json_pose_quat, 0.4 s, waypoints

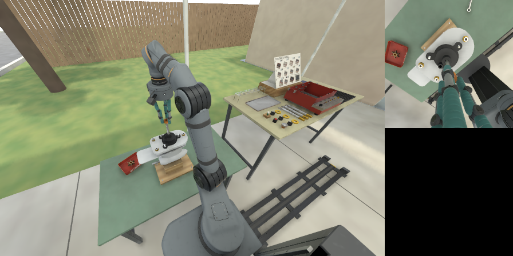R 539 16 454, 1 0 -100, 0 -100 0, 27. Base. Camera 15 130 865, 66 -34 -67, -45 -89 0
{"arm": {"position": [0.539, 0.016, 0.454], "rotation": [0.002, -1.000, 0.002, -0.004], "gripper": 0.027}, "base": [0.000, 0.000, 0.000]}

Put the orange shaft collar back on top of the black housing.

{"arm": {"position": [0.539, 0.015, 0.439], "rotation": [0.000, -1.000, 0.001, -0.005], "gripper": 0.000}, "base": [0.000, 0.000, 0.001]}
